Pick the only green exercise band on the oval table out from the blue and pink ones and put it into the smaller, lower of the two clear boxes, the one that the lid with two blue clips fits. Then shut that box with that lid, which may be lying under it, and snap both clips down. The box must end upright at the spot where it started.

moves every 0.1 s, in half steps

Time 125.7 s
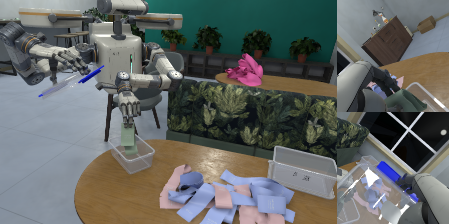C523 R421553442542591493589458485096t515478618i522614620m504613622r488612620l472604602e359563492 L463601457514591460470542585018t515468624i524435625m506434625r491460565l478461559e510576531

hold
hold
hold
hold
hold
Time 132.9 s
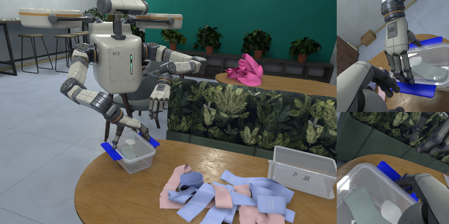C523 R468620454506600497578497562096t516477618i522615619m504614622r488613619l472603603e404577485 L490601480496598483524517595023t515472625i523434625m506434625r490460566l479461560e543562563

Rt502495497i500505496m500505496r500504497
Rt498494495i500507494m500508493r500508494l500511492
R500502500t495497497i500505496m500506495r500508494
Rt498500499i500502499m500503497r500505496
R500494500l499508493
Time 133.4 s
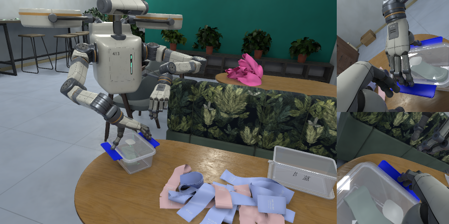C523 R467621454505600497578498562096t513471613i522622614m504622615r488622612l473611597e404578486 L490601480496598483524517595023t515472625i523434625m506434625r490460566l479461560e543562563

R498464499
R495436496503504499500t501501500
R485444489508514493500
R473472481510524487500m500499501e457500498 L501502498502500501500
R466486478514528484500 L502504495505496509500
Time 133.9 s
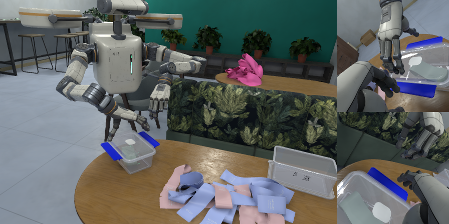C523 R464610452510599501584491554096t514474614i522621615m504622615r488622612l472615594e399575484 L490601480496599484524517596023t515472625i523434625m506434625r490460566l479461560e543562563

R466490478514530482500 L502506490505494518500
R467490476514530482500 L505508489507492523500
R466490478514530482500 L505508489507492523500
R464490477514530482500 L506508487507492523500
R466490478514530484500 L503508488508492521500
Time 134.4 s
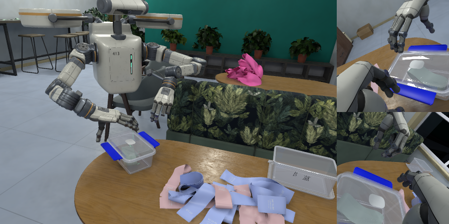C523 R456607446528595509592470526096t514474614i522621615m504621616r488622612l472615594e387580487 L491603478477597489515515598023t515472625i523434625m506434625r490460566l479461560e543564564

R466490478514530484500 L503508488508492521500
R468492479514530484500 L505508489508492521500
R468492479514530482500 L505508489507492523500
R468492479514530482500 L503508488507490523500
R471498482514530484500 L503508488508492521500
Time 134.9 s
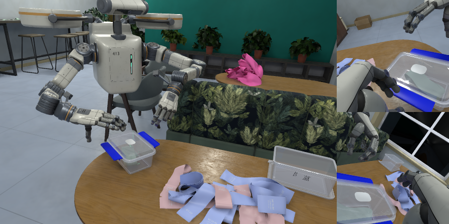C523 R447604440546588511589454494096t514474614i522621615m504621616r488622612l472615594e377584492 L491605474458590493504509599023t515472625i523434625m506434625r490460566l479461560e542567563

R477502488514528484500 L504510491508492521500
R484510493514530482500 L505510489508492521500
R491516496514530482500 L505508489506492520500
R495520498514530484500 L502510490505492522500
R497518501513528486500 L502508490506492520500
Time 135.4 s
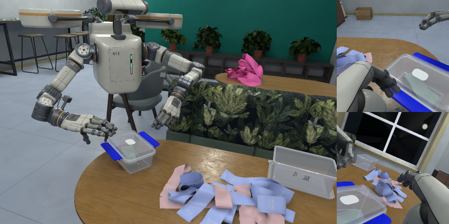C523 R444606438562578507574444463096t514474614i522621615m504621616r488622612l472615594e370591501 L491607472441580495496503600023t515472625i523434625m506434625r490460566l479461560e540570563

R499514502509518491500 L502506495505494513500
hold
R500500500
L501500498
hold
L500500500
Lt515493499i501490501m500495502r500500501
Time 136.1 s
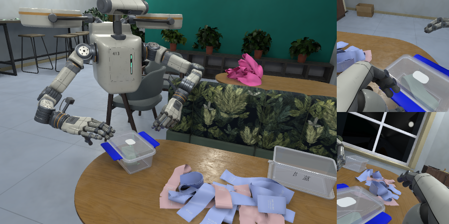C523 R444608438566575505569443455096t514474614i522621615m504621616r488622612l472615594e368594504 L491608471436577496493500600023t515472625i523434625m506434625r490460566l479461560e540571563

Lt539476491i503463497m501472505r500502514l500501504
Lt549458476i503439485m500439496r497477546l497493528
Lt536445462i502440476m498428481r492426548l488459544
Lt504443455i500459475m498441472r493395514l479424525
Lt488461469m498469478l482428502
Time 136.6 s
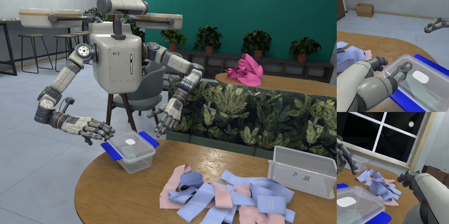C523 R444608438566575505569443456096t514474614i522621615m504621616r488622612l472615594e368594504 L491608471436577495493500600039t570416589i527365606m505359613r483395620l466426605e540571563

Lt490483486i499496496m499493494r500470486l492461489
Lt495499501i497506507m499507506r500497497l498488492
Lt499515510i491538525m499549522r501526516l500504503
Lt489529513i491570527m500591503r504568511l506535512
Lt477542508i494576517m502592469r507593478l516570495
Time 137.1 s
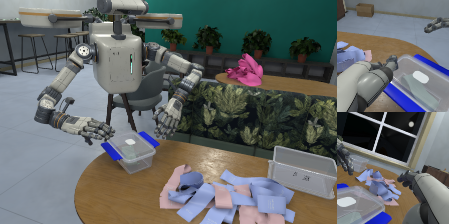C523 R444608438566575505569443456096t514474614i522621615m504621616r488622612l472615594e368594504 L491608471436577495493500600000t554410585i518393623m503398626r484389618l460394599e540571563

Lt469545496i499557502m503559453r506572452l518568466
Lt475532493r504531452l507541459
Lt486517494l504511473
Lt495504498i501505499m500501494r500500492l504500492
Lt498502499i500503499m500500495l502500495
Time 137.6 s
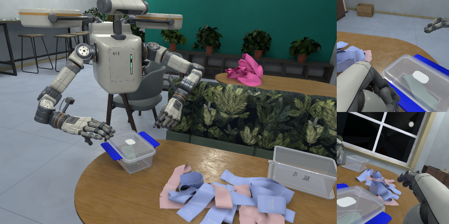C523 R444608438566575505569443456096t514474614i522621615m504621616r488622612l472615594e368594504 L491608471436577495493500600000t523454581i517450625m506457578r490460567l476462564e540571563

Rt519508504i500503498m500503500
Rt549537504i502510494m500508499r499505499l499503498
Rt564569491i503513492m500522493r497511495l496504497
Rt548593470i504516487m500527488r496519489l492505495
Rt505594458i503511490r496518487l490505494
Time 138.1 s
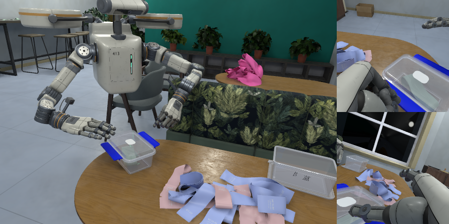C523 R444608438566575505569443456089t581535608i524635606m504642610r485633607l468619591e368594504 L491608471436577495493500600000t521456581i517453624m506456574r490460567l478462560e540571563

Rt481568464l492504495
Rt475535482i501504496m500504497r499503497l495501498
Rt486509499i497493507m500494505r499498502l498502497
Rt491488511i491463525m499459521r501474518l500492506
Rt487473514i490429529m500410509r503429518l505459516
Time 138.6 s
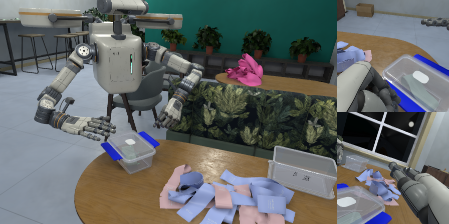C523 R444608438566575505569443456023t559598579i523632609m504641613r483638604l461619591e368594504 L491608471436577495493500600000t521456581i517453624m506456574r490460567l478462560e540571563

Rt476460508i495418516m502405471r507403483l513427498
Rt467455495i499444503m503435453r506425454l515429467
Rt476468493m502477464r504465453l506460455
Rt485484496i500493498r501494477l504490470
Rt495496498i500497499m500499494r500499493l504500492
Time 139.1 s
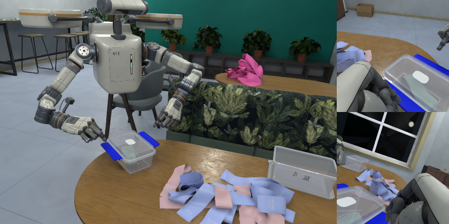C523 R444608438566575505569443456000t524547582i517553626m506544579r490540571l477539563e368594504 L491608471436577495493500600000t521456581i517453624m506456574r490460567l478462560e540571563

R502504501t497497498i501496499r500500495l501500497 L497504497
R513528510i500498500m500499498e501508507 L484528482e488508479
R522552519i501496499m500500499 L470552469e477518463
R518550514t499499500i500498499 L476550476
R506536505 L493536492
